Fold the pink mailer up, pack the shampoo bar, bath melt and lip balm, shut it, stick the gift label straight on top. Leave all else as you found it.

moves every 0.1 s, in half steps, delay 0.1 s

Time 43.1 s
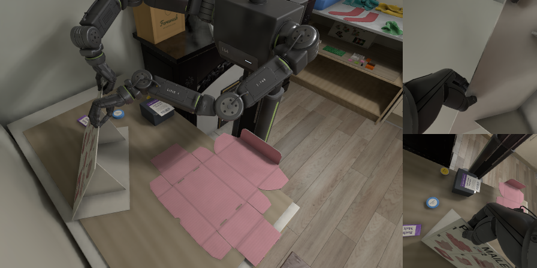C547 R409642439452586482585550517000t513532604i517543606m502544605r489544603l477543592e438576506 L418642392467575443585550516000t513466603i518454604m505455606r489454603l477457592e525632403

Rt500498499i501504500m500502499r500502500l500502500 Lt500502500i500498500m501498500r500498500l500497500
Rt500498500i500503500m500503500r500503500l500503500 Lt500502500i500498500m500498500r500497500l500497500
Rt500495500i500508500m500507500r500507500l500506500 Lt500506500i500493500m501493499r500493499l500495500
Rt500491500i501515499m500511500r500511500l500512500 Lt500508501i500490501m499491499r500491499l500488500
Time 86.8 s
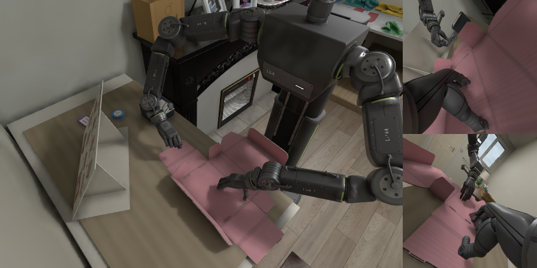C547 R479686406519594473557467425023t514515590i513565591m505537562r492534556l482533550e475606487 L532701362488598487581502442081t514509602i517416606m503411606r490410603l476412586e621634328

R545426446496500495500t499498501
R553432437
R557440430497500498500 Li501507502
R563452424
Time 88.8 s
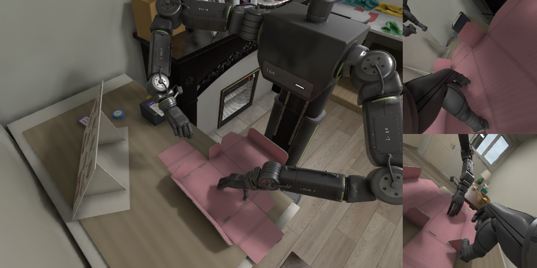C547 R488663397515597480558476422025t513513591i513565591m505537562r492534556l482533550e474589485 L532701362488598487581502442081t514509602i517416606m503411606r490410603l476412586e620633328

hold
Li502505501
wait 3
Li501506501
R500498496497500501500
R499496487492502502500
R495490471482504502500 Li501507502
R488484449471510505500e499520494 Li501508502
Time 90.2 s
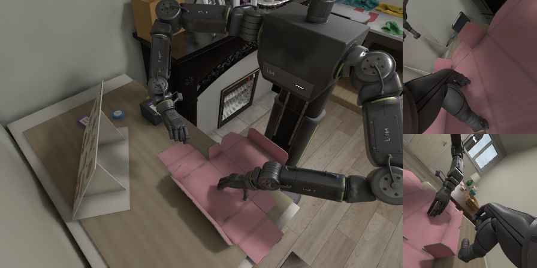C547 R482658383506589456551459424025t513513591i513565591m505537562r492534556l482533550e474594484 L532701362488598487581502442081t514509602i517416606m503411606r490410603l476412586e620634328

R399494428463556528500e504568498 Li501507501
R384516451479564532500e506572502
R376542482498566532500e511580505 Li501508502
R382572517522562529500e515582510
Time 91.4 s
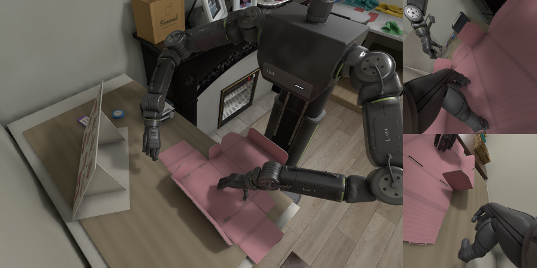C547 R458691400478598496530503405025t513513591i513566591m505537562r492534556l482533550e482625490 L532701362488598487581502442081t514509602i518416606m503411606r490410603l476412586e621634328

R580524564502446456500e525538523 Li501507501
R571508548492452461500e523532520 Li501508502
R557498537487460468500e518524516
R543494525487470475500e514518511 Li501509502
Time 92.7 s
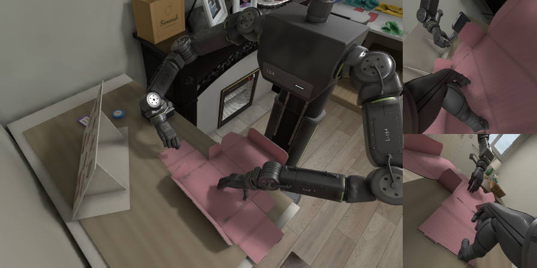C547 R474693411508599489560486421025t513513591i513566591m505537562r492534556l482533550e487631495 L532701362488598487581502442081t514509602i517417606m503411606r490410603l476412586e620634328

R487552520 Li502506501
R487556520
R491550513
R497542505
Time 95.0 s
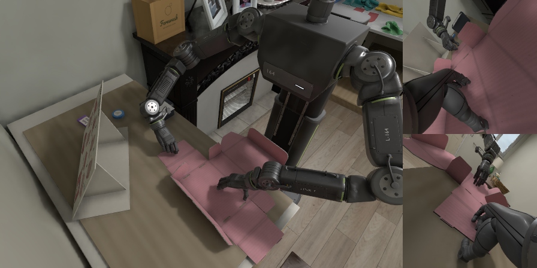C547 R472704414508599489560486421025t513513590i513566591m505537562r492534556l482533550e489636492 L532701362488598487581502442081t514509602i517416606m503411606r490410603l476412586e620634328

Li501510502
hold
hold
Li501509502
Rt501499501
Li501508501
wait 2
Li501510502
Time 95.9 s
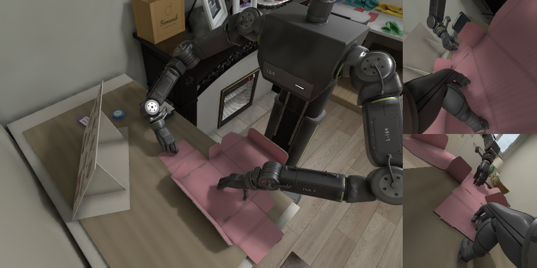C547 R472704414508599489560486421025t513513590i513566591m505537562r492534556l482533550e489636492 L532701362488598487581502442081t514509602i517417606m503411606r490410603l476412586e620634328

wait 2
Li501509502
hold
Li502508501
R506506494
R509506489
R514506485
R516506482
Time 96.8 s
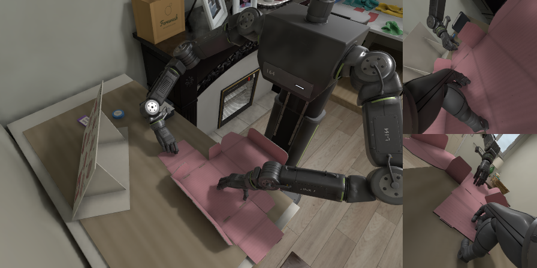C547 R472704414508599489560487421026t514512591i513566591m505537562r492534556l482533550e489636492 L532701362488598487581502442081t514509602i518416605m503411606r490410603l476412586e620634328

R515506484t500501501
R513506487 Li501508502
R511504490496500495500
R510502492491500492500
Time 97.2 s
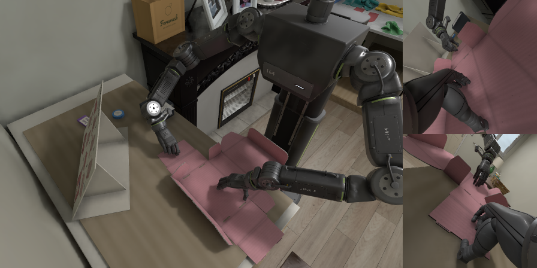C547 R473704412508599490560487421027t514511591i513566591m505537562r492534556l482533550e489636491 L532701362488598487581503442081t514509602i517417605m503411606r490410603l476412586e620634328

R509496494488500490500t500503501 Li501509502
R510490492486500489500 Li502508502
R508480491488500490500t501505500
R508474491489500491500 Li502507501
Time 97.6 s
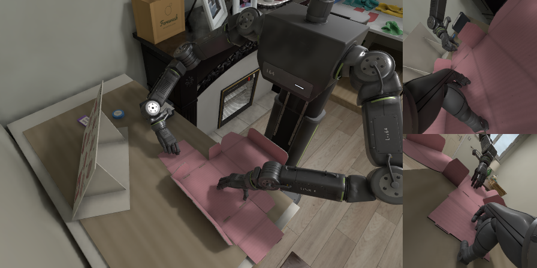C547 R474703412512598484559480422029t513509592i513566591m505537562r492534556l482533550e490637492 L532701362488598487581503442081t514510602i517417606m503411606r490410603l476412586e621634328

R507476493492500495500t502508498
Rt502509497 Li502506501
R509492494t502510497
Rt503510496
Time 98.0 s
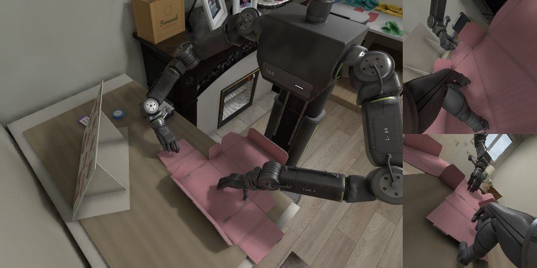C547 R474700411515597480558475423030t514509592i513566591m505537562r492534556l482533550e490637493 L532701362487598487581503442081t514510602i518417606m503411606r490410603l476412586e621634328

Rt503510496 Li501506501
Rt499502499 Li501505501
Rt498497501
Rt497495502
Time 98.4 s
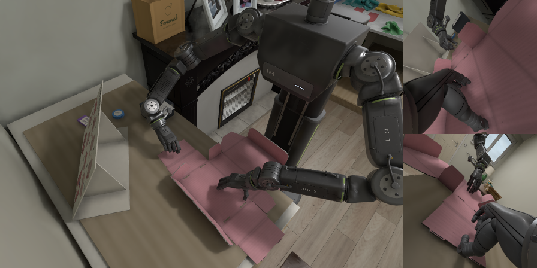C547 R475700410516597480558475423022t515517589i513566591m505537562r492534556l482533550e490637493 L532701362488598487581502442081t514509603i517417606m503411606r490410603l476412586e621634328

hold
hold
hold
hold
hold
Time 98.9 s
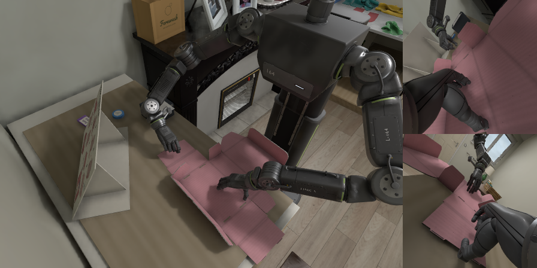C547 R475700411515597480558475423025t513513591i513566591m505537562r492534556l482533550e490637493 L532701362488598487581503442081t514509602i517417606m503411606r490410603l476412586e621634328

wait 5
Lt501498500
hold
hold
hold
Li502505501
hold
hold
hold
Li502506501
hold
hold
hold
hold
R491504511507500504500
R481510521512500508500
R479520525515500510500 Li502507502
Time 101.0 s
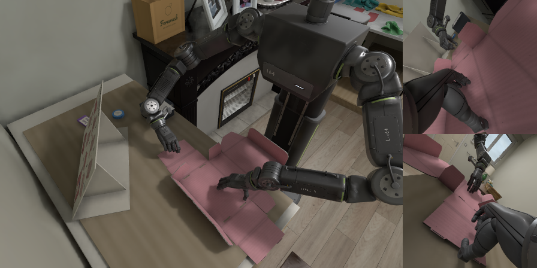C547 R473701412513598483559478422025t513513591i513566591m505537562r492534556l482533550e489637493 L532701362488598487581503442081t514509602i517417606m503411606r490410603l476412586e621634328

R485526519514500511500
R496528507511500509500
R505522496
R509514489505500503500
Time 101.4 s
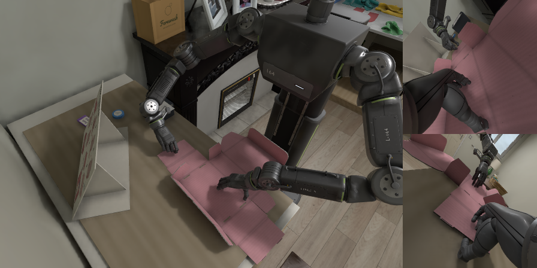C547 R472704414509599488560485421025t514513590i513566591m505537562r492534556l482533550e489637492 L532701362488598487581503442081t514509602i517418606m503411606r490410603l476412586e621634328

R512508489 Li502505501
R512506489500500500500 Li502504501
R509506489497500498500
Li502503500
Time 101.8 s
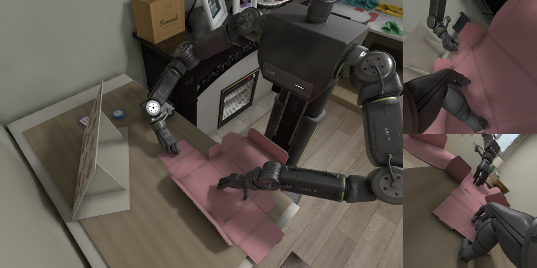C547 R473704413508599489560486421026t513513590i513566591m505537562r492534556l482533550e489637492 L532701362488598487581503442081t514509602i517418606m503411606r490410603l476412586e621634328

Li502502500
R505506496 Li502501500
Li502502501
Li502503501
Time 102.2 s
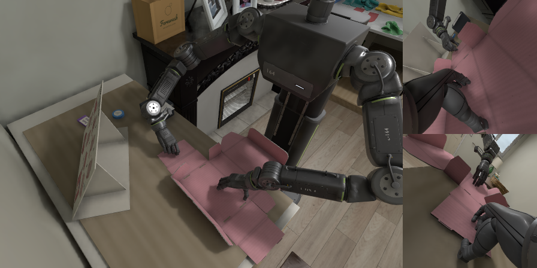C547 R473704412508599489559486421026t513513590i513566591m505537562r492534556l482533550e489637492 L532701362488598487581503442081t514508602i517417606m503411606r490410603l476412586e621634328

Li502502501
Li502502500
Li502501500
hold
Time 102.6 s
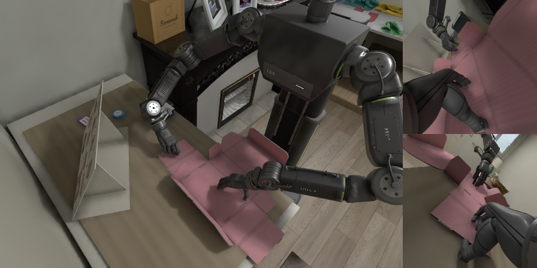C547 R473704412509599489559486421026t513513590i513566591m505537562r492534556l482533550e489637492 L532701362488598487581502442081t514509602i517418606m503411606r490410603l476412586e620634328

Rt499501500 Li502498499
Li502497499
Li503495499
Li503494498
Li503493498
Li503493498
Li502492497
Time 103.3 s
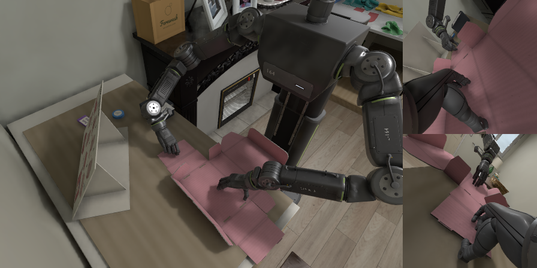C547 R473704412509599489559486421026t513513590i513566591m505537562r492534556l482533550e489637492 L532701362488598487581502442081t513508602i518415606m503411605r490410603l476412586e620634328

hold
hold
hold
Li500496498m501499500
Li499496498
hold
Rt500502501
hold
hold
Li499497498m502499500
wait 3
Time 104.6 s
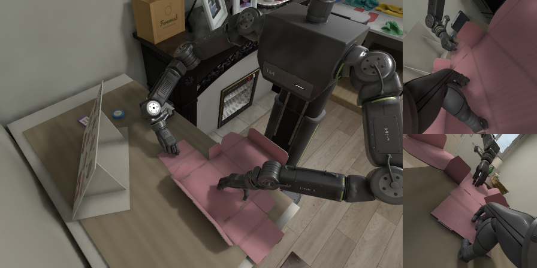C547 R473704412509599488559486421026t513513590i513566591m505537562r492534556l482533550e489637492 L532701362489598486582501442081t513508602i517411604m503411605r490410603l476412586e620634328

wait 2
R504502498494498494500e500500496
R504500498489498491500 Li500497499
R504496498484500487500 Lm502498501
R502492497483500486500
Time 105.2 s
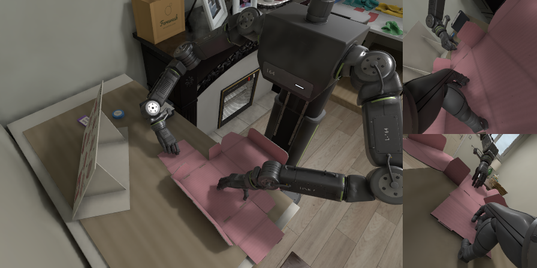C547 R473704412512598485559481422026t513513591i513566591m505537562r492534556l482533550e489637492 L532701362489598486582501442081t514508602i517409603m503411605r490410603l476412586e620634328

R502490497483500486500 Li501500500
R502486497483500486500 Li500502501
R504484498484500487500t501503499
R504480498484500487500
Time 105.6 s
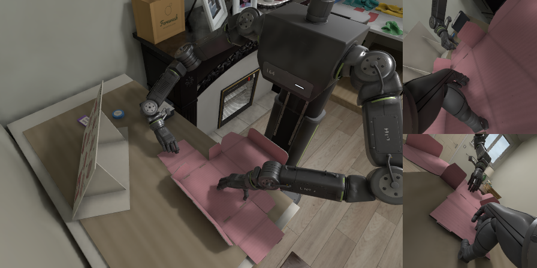C547 R473702412518595477558470424026t513512591i513566591m505537562r492534556l482533550e491638492 L532701362488598486582502442081t514509602i518410604m504411606r490410603l476412586e620634328

R504480498486500489500 Lm501498500
R504478498488500490500 Li500501500
R503476495487500491500t501503499
R505476496488500492500
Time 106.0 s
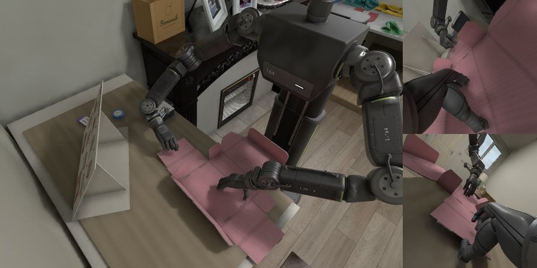C547 R474699412523593470556462426026t513513590i513566591m505537562r492534556l482533550e491639493 L532701362488598486582502442081t514509602i518411604m504411605r490410603l476412586e620634328

Rt502503499 Lm501497500
R505490496t502503500
hold
R505498496t501502500
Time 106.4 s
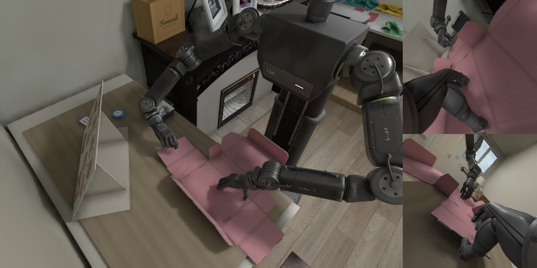C547 R474696412525591467555458427025t514514590i513566591m505537562r492534556l482533550e491639493 L532701362488598486581501442081t514509602i518411604m504411605r490410603l476412586e620634328

hold
Rt501502500
hold
hold
hold
hold
Lm500496500
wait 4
Lm501496499
hold
Rt500501501
hold
Lm501499500
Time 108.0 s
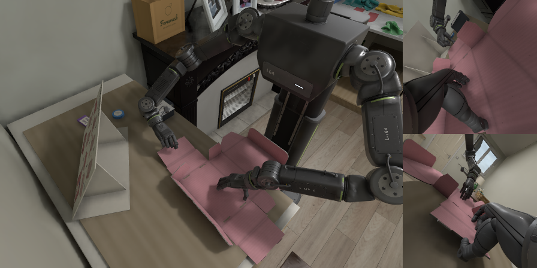C547 R474696412525591467555458427026t514513591i513566591m505537562r492534556l482533550e491639493 L532701362489598486581501442081t513509602i517411604m503408605r490410603l476412586e620634328

Lm501500500
Lm501500501
Lm500501501
Rt501503499
Lm500502501
Li501501500
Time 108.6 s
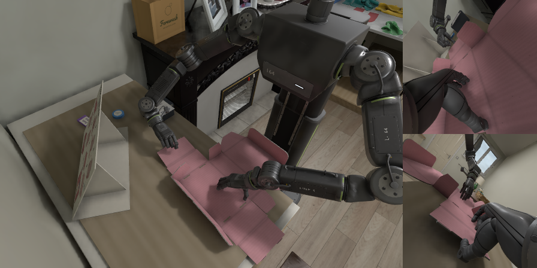C547 R474696412525591467555458427026t514513591i513566591m505537562r492534556l482533550e491639493 L532701362489598486581501442081t513509602i517411604m503408605r490410603l476412586e620634328

Li501502501
Li500504501m501503501
Li500504501
Li500505501
Li500506502m500503501
R505496496 Li500507502m500504501
R506486494 Li500508502
R511474490 Li500509502
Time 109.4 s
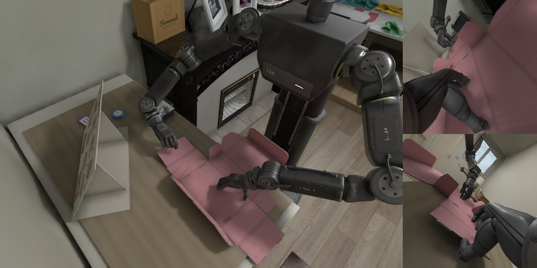C547 R474696411525591467555458427026t514513590i513566591m505537562r492534556l482533550e491639493 L532701362488598487581502442081t513510602i518413605m503409605r490410603l476412586e620634328

R514460485 Li500509502
R517452480 Li500510503
R522446474 Li500511503m501504501
R527444470502500501500t501503499e486478507 Li500511502
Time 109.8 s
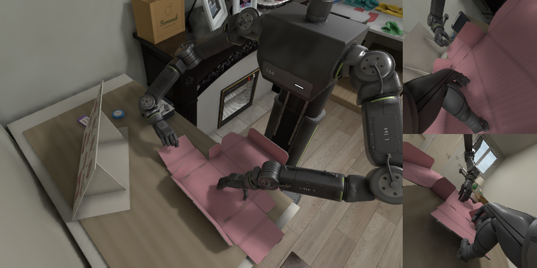C547 R475691410525591467555459427026t514513590i513566591m505537562r492534556l482533550e490636495 L532701362488598487581502442081t513510602i517414605m503410605r490410603l476412586e620634328

R531444463503500502500
R537444457505500503500 Li500509502
R546444447507500504500
R553442437507500504500t501501500 Li501510502m501503500
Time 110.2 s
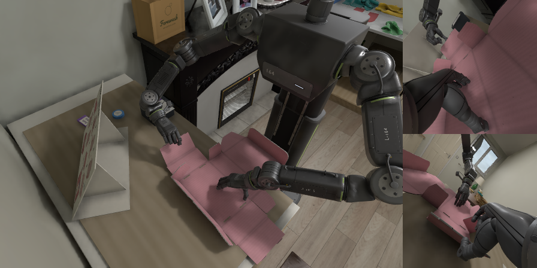C547 R479682405524592469556461427024t515515590i513566591m505537562r492534556l482533550e488633496 L532701362488598487581502442081t513510602i517415605m503410606r490410603l476412586e620634328

R560444429505500503500t500501501
R563446424t500500501
R565454421t499500501 Lm500502500
R567466419
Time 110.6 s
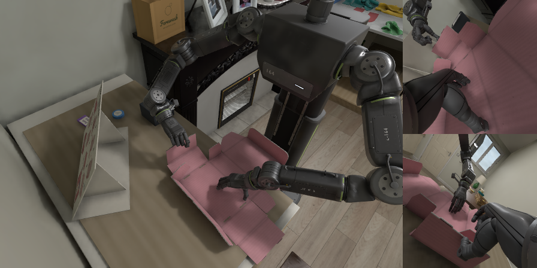C547 R488674395522593472556464425024t515514590i513566591m505537562r492534556l482533550e486633490 L532701362488598487581502442081t513510602i517414605m504412605r490410603l476412586e620634328

R564478423e493508445 Lt501496501
R555486433500500500500
R528492468502500501500t499500500 Lm499500500
R496494507503500502500
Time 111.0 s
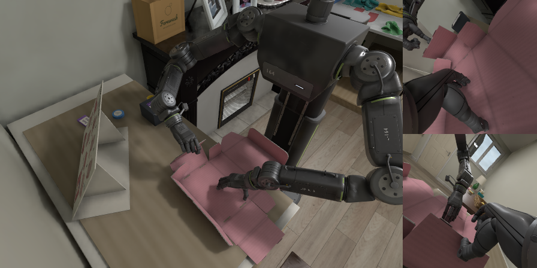C547 R497671383522594472556465425025t514514591i513566591m505537562r492534556l482533550e485634483 L532701362488598487581502442081t513510602i517414605m504412605r490410603l476412586e620634328

R468492541504500505500
R453488562506500506500t499500500 Lm500499500
R454466568511500509500 Lm500498500
R468450560518500512500t498497500i500503500
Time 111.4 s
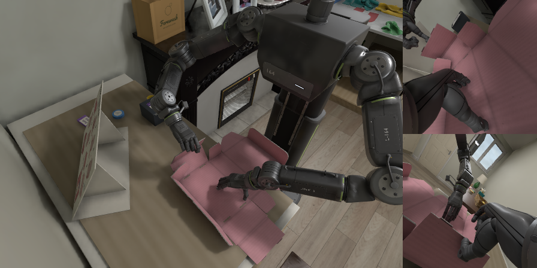C547 R492669389520595474557468425025t513514591i513566591m505537562r492534556l482533550e484630489 L532701362488598487581502442081t513510602i517414605m503412605r490410603l476412586e620634328

R506460528522504514500t498491504i499508505 Lt501497500
R548486493525510516500t499487510i499513512 L506510499
R579512466525514516500t501486513i500512513 L506486499
R595524452525516516500t500491509 L506454499
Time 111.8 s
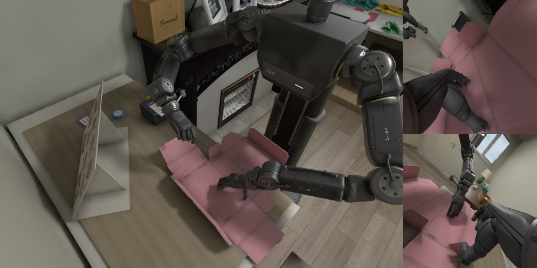C547 R493665394512598485557481420041t512503598i512577600m505537562r492534556l482533550e482626489 L532701362488598487581502442081t513510602i517414605m503410605r490410603l476412586e620634328

R602528449524516518500t502496504i501502503 L504412498t501499501
R600530453522516517500t500500501i500502501 L500380496502500501500t499496503i500502501m500507500r500507500l500505503
R579544463517512514500t500499500 L491376473507500507500t499497502i500495499
R555564474e512532453 L476392444516502513500i499494498m500505500l500504502
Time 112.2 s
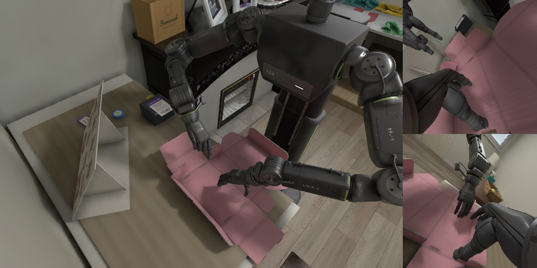C547 R507670386503600498551497414050t513497604i513583606m505537562r492534556l482533550e482630478 L532689361488598487581502442075t514506604i518423607m503414605r490414603l476414587e622628324

R536592481 L460422410526502519500t499499500
R527612484t500499500 L448450385534502524500i500497499
R523618486 L439468370538500529500
R518612490 L435478361539498532500i500499500
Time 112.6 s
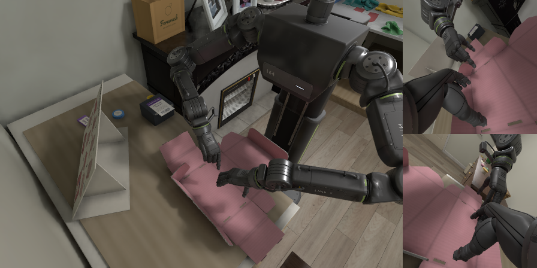C547 R513683383500600501549501413052t512496604i513583606m505537562r492534556l482533550e486636474 L526677349480598500580517442074t513504604i518418605m503417605r490417602l477419589e623622322

R515594495 L435480361539498535500
R508574498 L438482364538500534500
R504562500 L446486384534500532500
R503552502 L457490408529500526500
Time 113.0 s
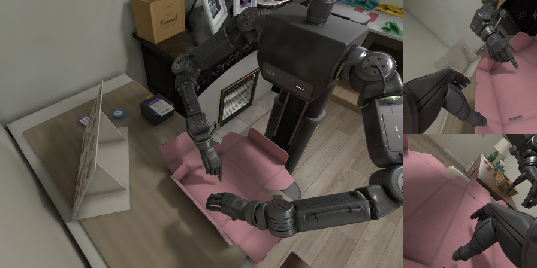C547 R515698382500600501549501413052t512496604i513583606m505537562r492534556l482533550e489642472 L516674328465591520575541448075t512504604i517417605m503417605r490417602l477419589e615630326

R502536501 L472494444520500517500
R501520503
hold
R500518504i500500499
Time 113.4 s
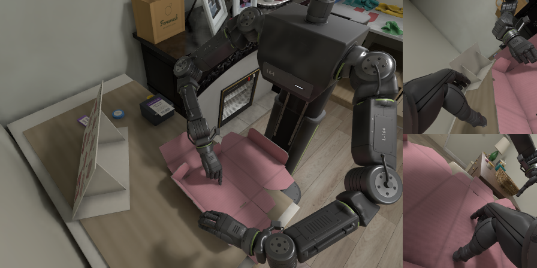C547 R515701381500600500549500413053t512495604i512583606m505537562r492534556l482533550e490643472 L511673319456585530571553453075t512504604i517417605m503417605r490417602l477419589e607632328

Rt501501501i501500499 L498502499
Rt501502501i501500499
Ri501500498
Rt501507501i501498500r500500499l500500499
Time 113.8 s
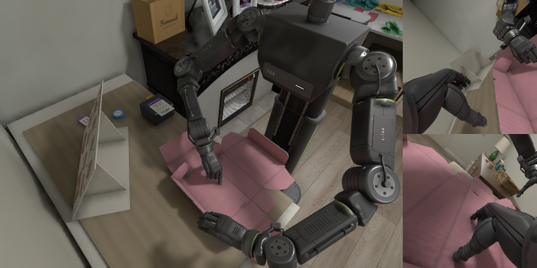C547 R515701381500600500549500413053t512494604i512582606m505537562r492534556l482533550e490643472 L511673318456585530571553453075t512504604i517417605m503417605r490417602l477419589e607632328

Rt501515502i501489502m500500498r500500498l501500498
Rt501521502i501480503m500500497r500500497
Rt501515502i501485503l501500498 L498500499
Rt501513502i501488502m500500497r500500498l501500498
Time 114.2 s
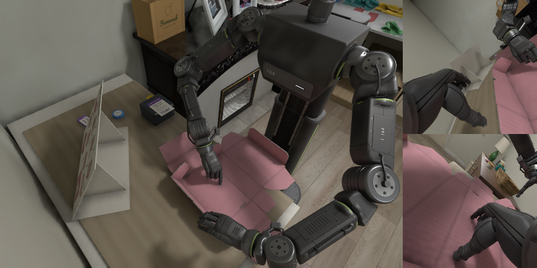C547 R515701381500600500549500413052t512495605i512583606m505537560r492534554l482533549e490643472 L511673319456585530571553453075t512504604i517417605m503417605r490417602l477419589e607632328

Rt501515502i501487502r500500498
Rt501517502i501485502m500500497r500500498l500500498
Rr500500498l500500498
Rm500500497r500500498
Rr500500498l500500498
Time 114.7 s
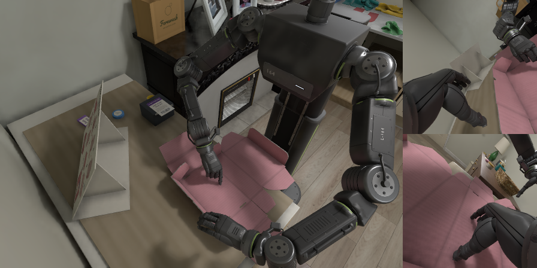C547 R515701381500600500549500413052t512495605i512583606m505537555r492533550l482533545e490643472 L511673318456585530571553453075t512504604i517417605m503417605r490417602l477419589e607632328

Lm500501500
Rm500501498r500501498l500501498 Lt500502500i499498500m500512499r500506500l500499499
Lt500504499i497496499m501535486r500527494l501515503
Lt500505499i496495498m501541470r501544476l504539494
Lt500505499m502532461r502541457l505546472
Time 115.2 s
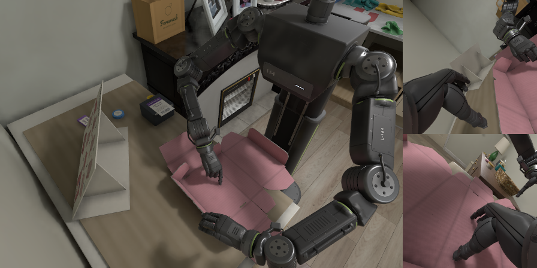C547 R515701381500600500549500413052t512495605i512583606m505538553r492534548l482534543e490643472 L511673318456585530571553453062t512508604i514413604m504455585r490453589l480448592e607632328

Rr499501499l500501500 Lm501514471l504531458
Li499499500r501505478
Lm500501495r501500492l500499487
Lr500500496l501500497
